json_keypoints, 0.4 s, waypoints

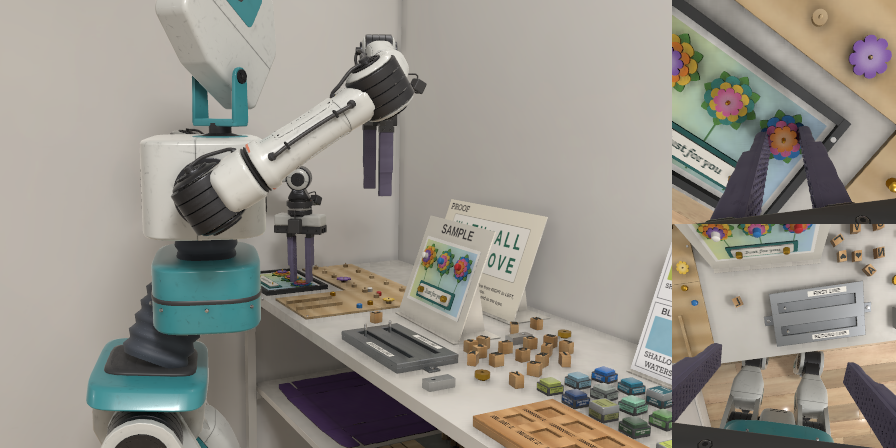R 371 31 304, 0 0 -100, 0 -100 0, 128. L 275 492 21, 2 0 -100, 87 -49 2, 32. Base. Camera 59 -1370 448, 16 98 -15, 99 -16 0
{"right": {"points": [371.1, 30.9, 424.2, 371.3, 105.0, 304.3, 371.2, -43.0, 304.1]}, "left": {"points": [272.9, 492.4, 141.1, 297.2, 479.3, 21.5, 252.3, 504.4, 20.7]}, "base": [0.0, 0.0, 0.000]}

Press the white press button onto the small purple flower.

{"left": {"points": [279.8, 487.8, 157.8, 303.6, 473.9, 38.2, 259.6, 500.5, 37.5]}, "base": [-0.1, 0.0, 0.000]}
